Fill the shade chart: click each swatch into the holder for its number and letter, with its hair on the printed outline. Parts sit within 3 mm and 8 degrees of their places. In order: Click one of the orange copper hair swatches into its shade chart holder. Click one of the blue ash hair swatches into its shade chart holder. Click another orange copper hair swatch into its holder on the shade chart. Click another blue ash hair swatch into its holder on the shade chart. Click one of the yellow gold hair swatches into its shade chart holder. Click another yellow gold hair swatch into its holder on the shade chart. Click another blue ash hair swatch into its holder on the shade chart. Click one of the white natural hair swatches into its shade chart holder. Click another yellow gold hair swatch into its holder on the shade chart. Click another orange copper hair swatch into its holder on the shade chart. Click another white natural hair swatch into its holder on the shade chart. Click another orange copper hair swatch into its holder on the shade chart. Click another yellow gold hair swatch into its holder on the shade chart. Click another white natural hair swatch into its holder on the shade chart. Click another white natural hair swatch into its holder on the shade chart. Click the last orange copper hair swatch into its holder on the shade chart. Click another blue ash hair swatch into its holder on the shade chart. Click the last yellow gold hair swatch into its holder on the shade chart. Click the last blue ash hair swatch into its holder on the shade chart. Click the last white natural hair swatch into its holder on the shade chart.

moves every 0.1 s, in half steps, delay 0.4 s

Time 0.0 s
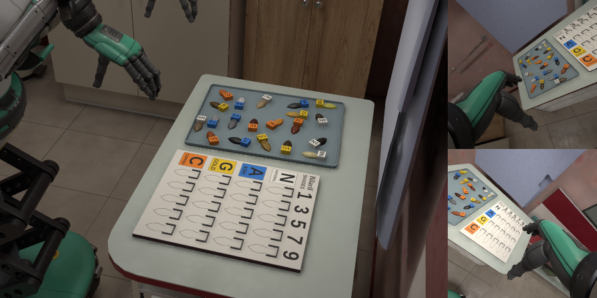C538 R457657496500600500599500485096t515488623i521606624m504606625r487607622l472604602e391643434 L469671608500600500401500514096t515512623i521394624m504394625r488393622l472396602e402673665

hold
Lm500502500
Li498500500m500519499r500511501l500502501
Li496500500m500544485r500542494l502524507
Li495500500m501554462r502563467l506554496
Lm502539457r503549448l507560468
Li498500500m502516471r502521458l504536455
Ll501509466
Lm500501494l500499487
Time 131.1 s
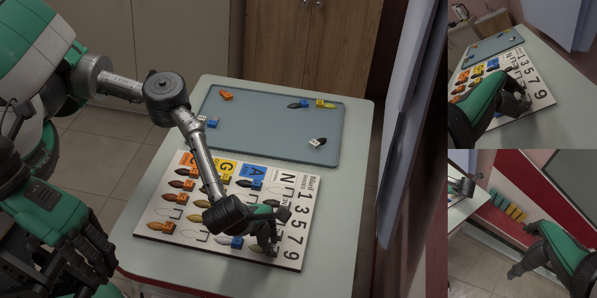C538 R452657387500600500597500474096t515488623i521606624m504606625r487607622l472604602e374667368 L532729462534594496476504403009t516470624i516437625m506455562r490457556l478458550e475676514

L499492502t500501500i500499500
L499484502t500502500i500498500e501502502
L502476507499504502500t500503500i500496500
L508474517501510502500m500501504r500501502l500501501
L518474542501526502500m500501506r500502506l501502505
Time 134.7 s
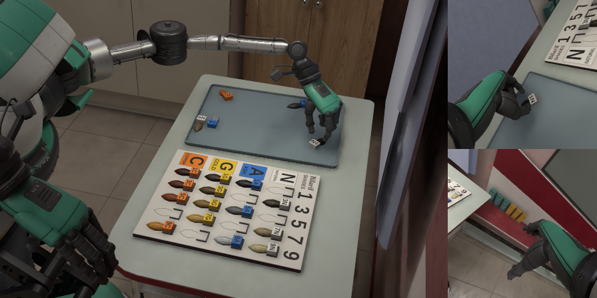C538 R452657387500600500597500474096t515488623i521606624m504606625r487607622l472604602e374667368 L568726556503600497432504573017t515476625i516431626m506457574r490460566l478461560e470680587

L499510498t500494500i500507500
Lt500495500i501507500
Lt501495498i501506498
Lt501486496i502514495m500500497r500500498l501500498
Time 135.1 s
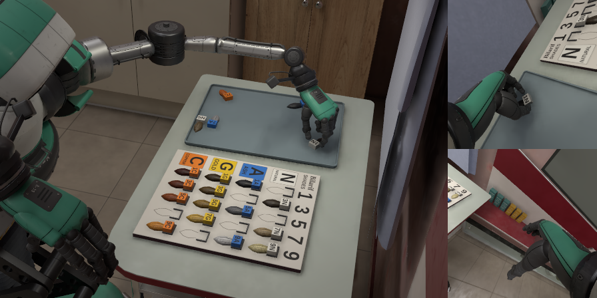C538 R452657387500600500597500474096t515488623i521606624m504606625r487607622l472604602e374667368 L566730555503600497432504573016t515475625i515431626m506457574r490460566l478461560e468682589

L500500500t502478492i503522491r500500497
L500490500t502477492i503522491m500500497r500500497l501500497
L500478500t503476492i504522492m500500497r500500497e498486501
L499464498501496498500m500500497r500500497l501500497e496480507
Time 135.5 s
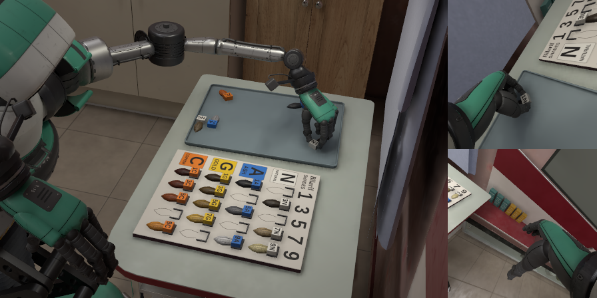C538 R452657387500600500597500474096t515488623i521606624m504606625r487607622l472604602e374667368 L566731555503600497432504573010t515471625i516436626m506456574r490460566l478461560e468682589

L496458491500488500500m500500497r500500497e491478512
L490462477501472502500m500500497r500500497l500500498
L485472465503454503500i503523491m500500497r500499497l500500498
L480482451501440502500
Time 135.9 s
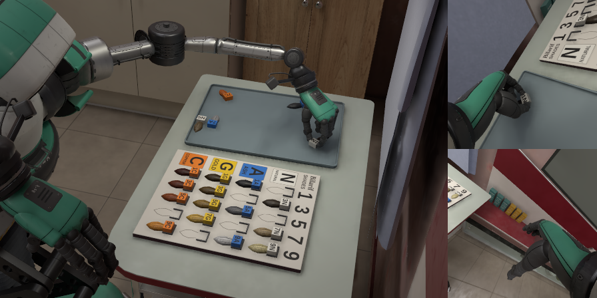C538 R452657387500600500597500474096t515488623i521606624m504606625r487607622l472604602e374667368 L566729555503600497432504573009t515470624i515437625m507456571r490460562l479461557e468681589

L475492446501432502500t503477492m500500497l500499498
L473498441501426504500r499499498
L474498437500420506500
L474498437500418506500m500499499r500499499l500499499e533476453
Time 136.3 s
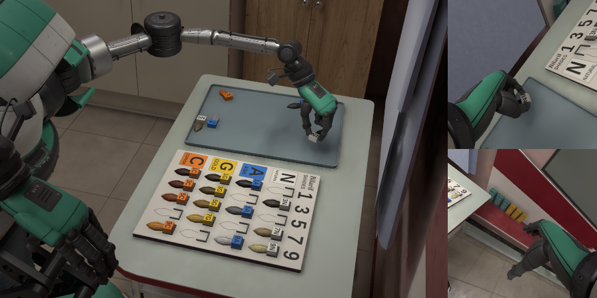C538 R452657387500600500597500474096t515488623i521606624m504606625r487607622l472604602e374667368 L564722550502600499419502559009t515470624i515437625m507456567r490460559l479461554e466677593

L474500437500418506500e537476442
L473498439498418506500e542484429
L471498438498418506500e543488416
L471502438498416508500e540488407
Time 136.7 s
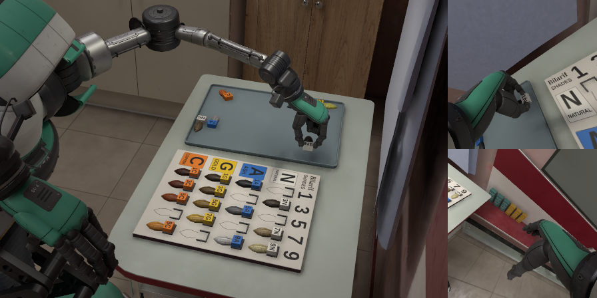C538 R452657387500600500597500474096t515488623i521606624m504606625r487607622l472604602e374667368 L559721538499600500401499510009t515470624i515437625m507456564r490458556l479460552e466673592

L471504438496418507500
L471508440496422505500
L472514445496426505500
L477516454497440503500
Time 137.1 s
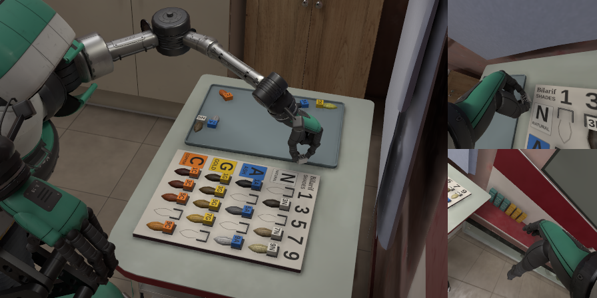C538 R452657387500600500597500474096t515488623i521606624m504606625r487607622l472604602e374667368 L553721526496600497412495453009t515470624i515437625m507455563r490458556l478459551e474669578

L482518466497454503500
L489512480498472501500
L494506490499486502500
L499502498500494500500
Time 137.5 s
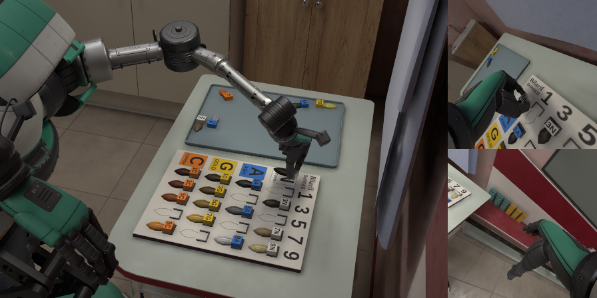C538 R452657387500600500597500474096t515488623i521606624m504606625r487607622l472604602e374667368 L547723513496600492451491413009t515470624i515437625m507455563r490458556l478459551e480670559

hold
hold
hold
hold
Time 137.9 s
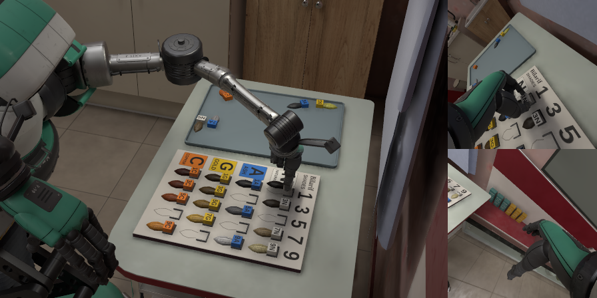C538 R452657387500600500597500474096t515488623i521606624m504606625r487607622l472604602e374667368 L545725508497599489473489404009t515470624i515437625m507455563r490458556l478459551e482672551

L498506501498502499500
L498514501496502499500
L499514502
L500508500
L501504502
L500502506502500501500
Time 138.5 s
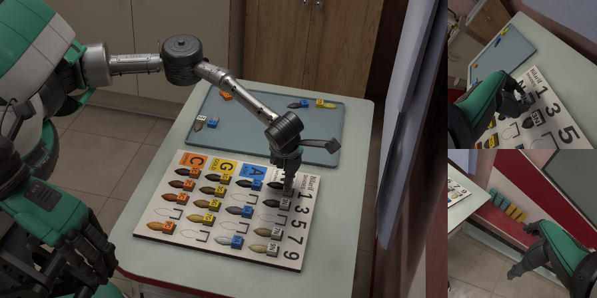C538 R452657387500600500597500474096t515488623i521606624m504606625r487607622l472604602e374667368 L545726508497599489473488404009t515470624i515437625m507455563r490458556l478459551e482672551

L501502504509500496500e501492488
L499504496518500495500
L500506494522500494500
L500510494518500495500
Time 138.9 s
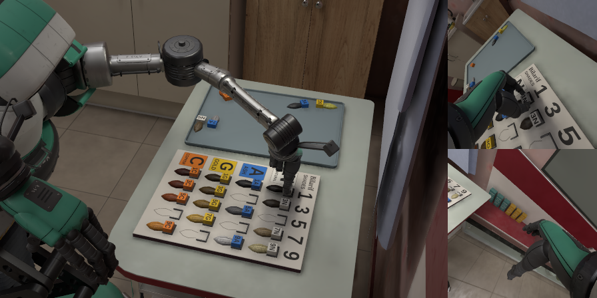C538 R452657387500600500597500474096t515488623i521606624m504606625r487607622l472604602e374667368 L545728508497599488473487405009t515470624i515437625m507455563r490458556l478459551e482674552

L499514496511500497500
L501520498
L500520500
L500520500499500502500
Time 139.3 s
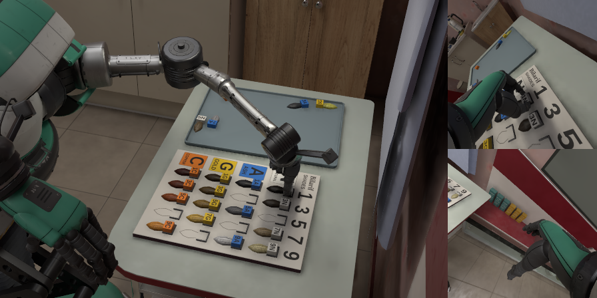C538 R452657387500600500597500474096t515488623i521606624m504606625r487607622l472604602e374667368 L545729508500600498472498404009t516470624i515437625m507455563r490458556l478459551e482673548

L500510500
L500500500
L502496501
L500492500
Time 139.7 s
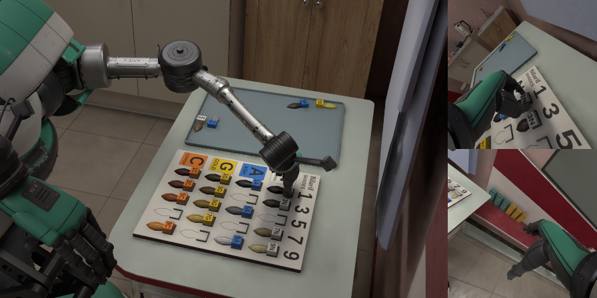C538 R452657387500600500597500474096t515488623i521606624m504606625r487607622l472604602e374667368 L545730508502600503473504404009t516470624i515437625m507455563r490458556l478459551e482673545

hold
hold
L500496500t501483494i503517494r499499500
L500500500t500494499i501506499r500499500
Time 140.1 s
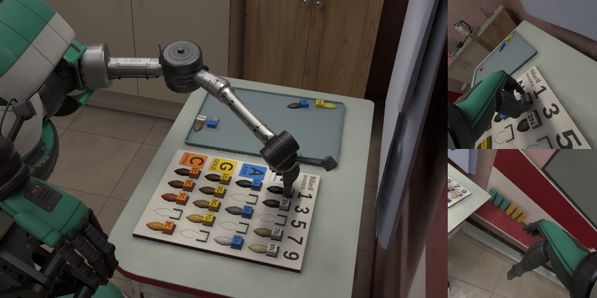C538 R452657387500600500597500474096t515488623i521606624m504606625r487607622l472604602e374667368 L545729508501600503473503404009t515470624i515437625m507455563r490458556l478459551e482673545

L500498500t500501500i500499500r500501500
L500496500i500499500r500501500
L500492500t501501500i500499500
L499486502t500502500i500498500
L496478507t500504500i500496500m500500502r500500501l500501501
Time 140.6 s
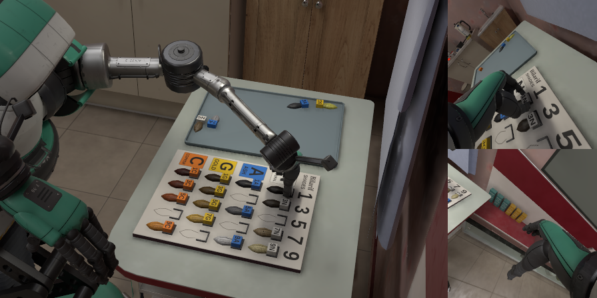C538 R452657387500600500597500474096t515488623i521606624m504606625r487607622l472604602e374667368 L545729508501600503473503404011t515471625i515436626m507455563r490457556l478459551e482673545

L493474519500504500500t500503500m500500504r500502503l501502503
L486476544499510502500m500500506r500501506l501501505
L476482572501516502500m499500506l500501504e489478592
L467488597501522502500m499500503r500500503e479480616
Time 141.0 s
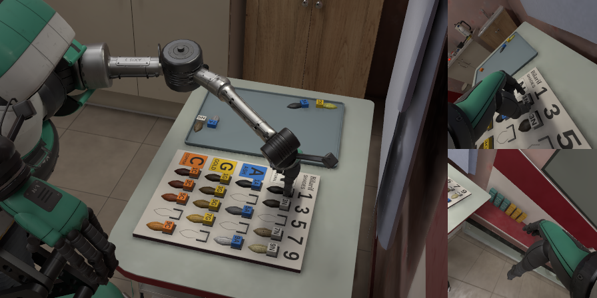C538 R452657387500600500597500474096t515488623i521606624m504606625r487607622l472604602e374667368 L545727508501600503473503404014t515473625i515434626m507455563r490458556l478459551e482673545

L461494612501526504500m500500502r500500502l500500502e462484633
L459496619503528505500m500500502r500500502
L459500621503528505500r500500502l501500502
L459500621503528505500m500500502r500500502
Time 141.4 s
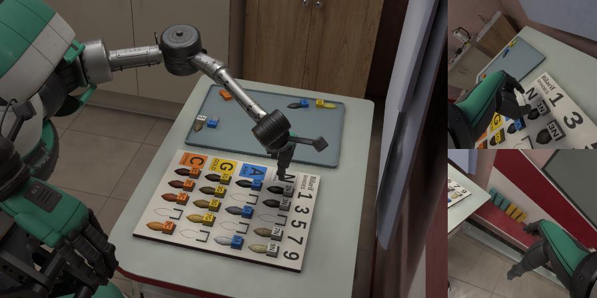C538 R452657387500600500597500474096t515488623i521606624m504606625r487607622l472604602e374667368 L541723519501600504464504407018t515475625i515430626m506455570r490460562l478461556e481669557

L459498621503528505500r500500502l500500502
L457498621505528505500m500500502l500500501
L457498621505528504500
L459498621503526503500m500501501
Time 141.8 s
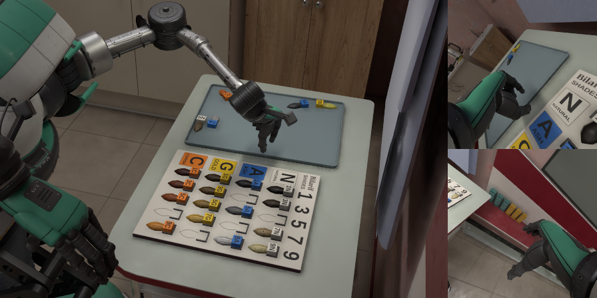C538 R452657387500600500597500474096t515488623i521606624m504606625r487607622l472604602e374667368 L533722544499600505446504416018t515476625i515430626m506456572r490460564l479461558e470668585

L459498621503526503500
L459500621503528503500
L457502621505528504500e377546535
L458506615506526502500e387548521
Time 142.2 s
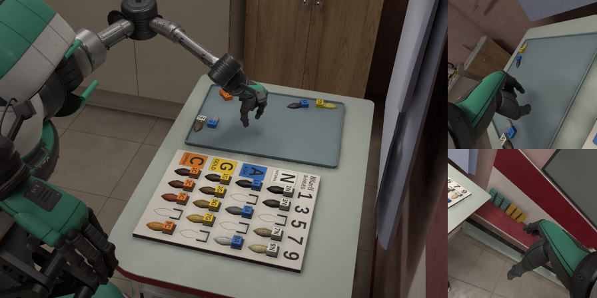C538 R452657387500600500597500474096t515488623i521606624m504606625r487607622l472604602e374667368 L524722569498600508430504429018t515476625i515430626m506456574r490460566l479461560e450673607

L461510604504524501500
L469512585504518501500
L477512562503514503500
L488508538
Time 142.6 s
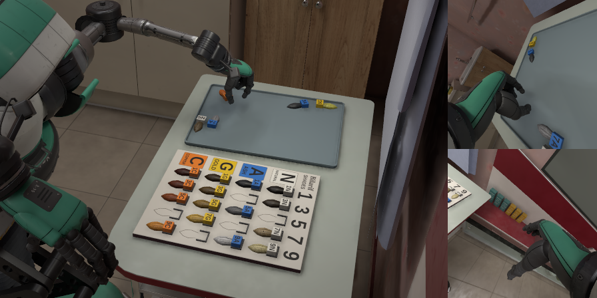C538 R452657387500600500597500474096t515488623i521606624m504606625r487607622l472604602e374667368 L515723594498599511417504444017t515476625i515430626m506457574r490460566l479461560e424682618

L495504519500504500500
hold
hold
hold
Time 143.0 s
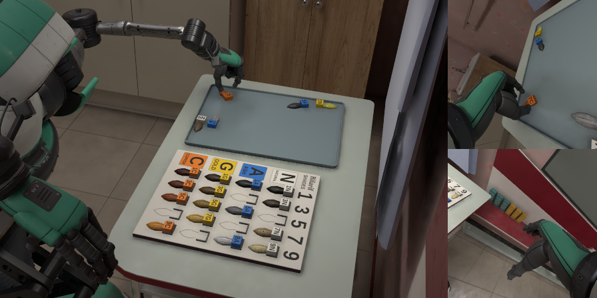C538 R452657387500600500597500474096t515488623i521606624m504606625r487607622l472604602e374667368 L509725611498599513410504456017t515476625i515430626m506457574r490460566l479461560e407688619

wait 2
L502512492
L504524485
L504530485
L502526492t500496500i500505500
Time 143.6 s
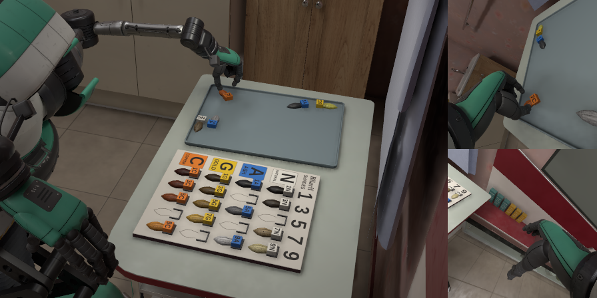C538 R452657387500600500597500474096t515488623i521606624m504606625r487607622l472604602e374667368 L509726612499599513410504457017t515476625i515430626m506457574r490460566l479461560e406689619

L501516498t499494500i500507500
L500508500i500507500
L500504500t500495500i501508500
Lt501492498i501510497m500500499r500500499l500500499
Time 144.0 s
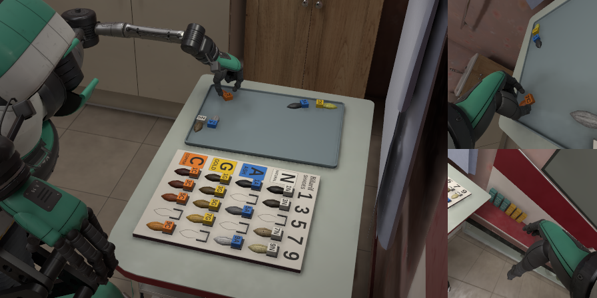C538 R452657387500600500597500474096t515488623i521606624m504606625r487607622l472604602e374667368 L510730609499599513410504456017t515476625i515430626m506457574r490460566l479461560e407688619

L500502500t502483494i503518493m500500497r500500497l501500497
L500500500t503476491i504524490
L500490500t503477492i504523491m500500497r500500497l501499497
L499478498m500500497r500500497e502506499
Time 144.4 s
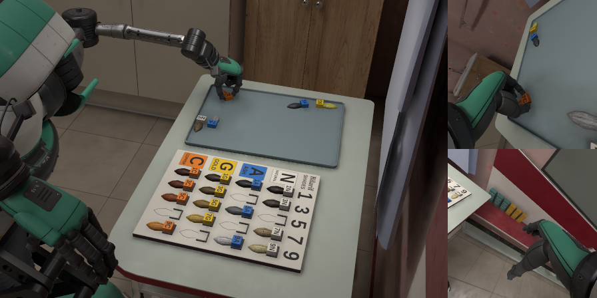C538 R452657387500600500597500474096t515488623i521606624m504606625r487607622l472604602e374667368 L510732609499599513410504456010t515472625i515436627m506457574r490460566l479461560e407688619

L498464491498498499500m500500497r500500497l500500498e504508499
L496458482498496501500i504522491m500500497r500500497l500500498
L491460456499490502500
L483470427499484502500m500500497r500499497l500499498
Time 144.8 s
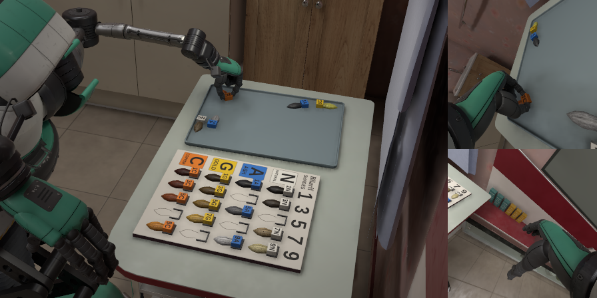C538 R452657387500600500597500474096t515488623i521606624m504606625r487607622l472604602e374667368 L510731609499599513410504456009t515471624i515438626m507456570r490460562l479460556e407688619

L475484400499480504500
L473494385496478505500m500500497l500499498
L471500376496476505500r499499499
L470502374496474505500
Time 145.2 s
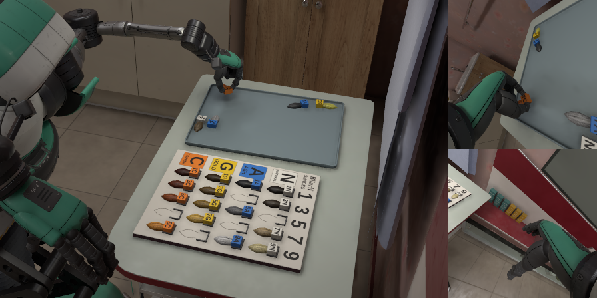C538 R452657387500600500597500474096t515488623i521606624m504606625r487607622l472604602e374667368 L509724604498599512412503453009t515471624i515438625m507456567r490460559l479460554e409688619

L471500372496474505500m500499499r499499499l500499499
L471500372496476505500
L468500373496476505500e620452439
L468500373496474505500e619448422
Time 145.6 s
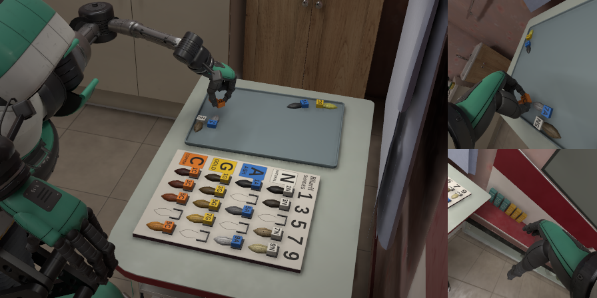C538 R452657387500600500597500474096t515488623i521606624m504606625r487607622l472604602e374667368 L503722582494599510420501440009t515471624i515438625m507456564r490459557l478459552e422682619

L470500374495474503500e610448408
Re502502499 L469502371495474505500e597436396
L468500373495474505500e578416380
Re494496500 L466498373495474505500e558408369
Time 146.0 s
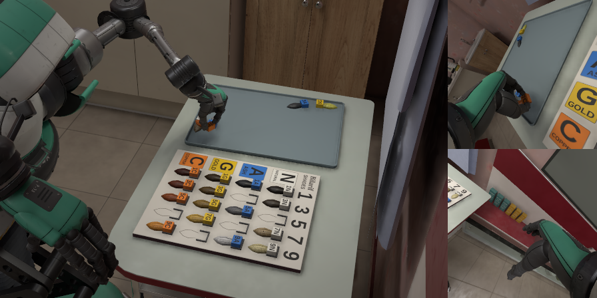C538 R452657387500600500597500474096t515488623i521606624m504606625r487607622l472604602e374667368 L496722555490599506432497427009t515471624i515438625m507455563r490458556l478458551e445674610

L468500375495474503500e542416360
L470500376493474502500e525426362
L470508382493476502500e520462373
L472512389493478502500e516488388
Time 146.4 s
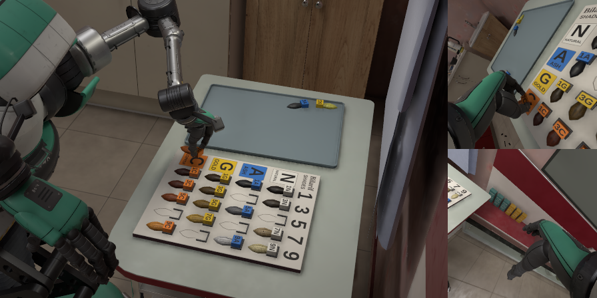C538 R452657387500600500597500474096t515488623i521606624m504606625r487607622l472604602e375667367 L490722529487599502447494416009t515471624i515438625m507455563r490458556l478458551e466660588

L477516411495482503500e506490410
L485516434495486503500e499490429
L492508461
L495504482498496501500
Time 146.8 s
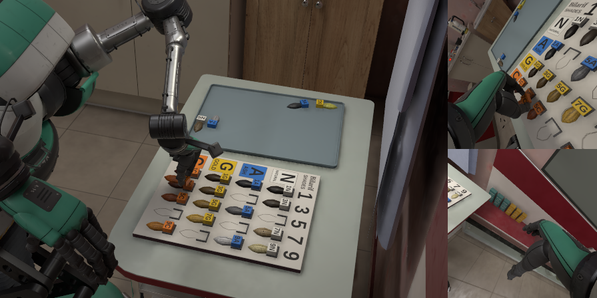C538 R452657387500600500597500474096t515488623i521606624m504606625r487607622l472604602e373667368 L483722504486599497463492408009t515471624i515438625m507455563r490458556l478458551e473645560

L498502493
hold
hold
hold
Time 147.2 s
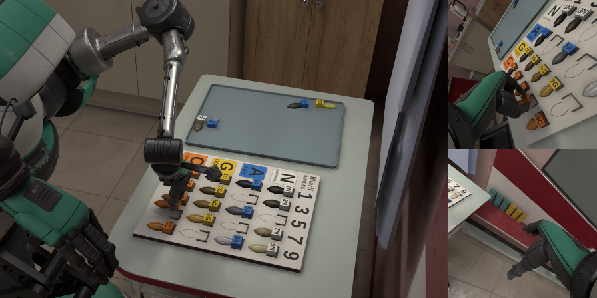C538 R452657387500600500597500474096t515488623i521606624m504606625r487607622l472604602e374667368 L480725489485599493472490405009t515471624i515438625m507455563r490458556l478458551e474644545

hold
L500508500498500501500
L502518501
L501518502498498501500
L499510502
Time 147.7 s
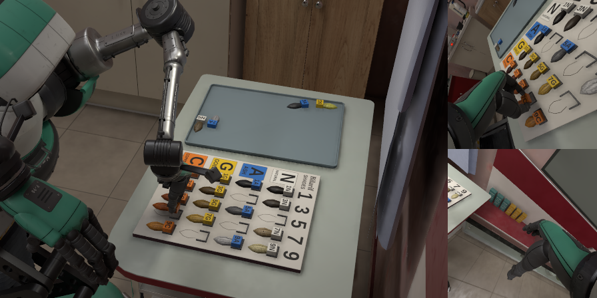C538 R452657387500600500597500474096t515488623i521606624m504606625r487607622l472604602e374667368 L480726488485599493473489404009t515471624i515438625m507455563r490458556l478458551e474645544

L501504504500500500500
L502502507502500499500
L501502502511500497500
L499504496518500495500
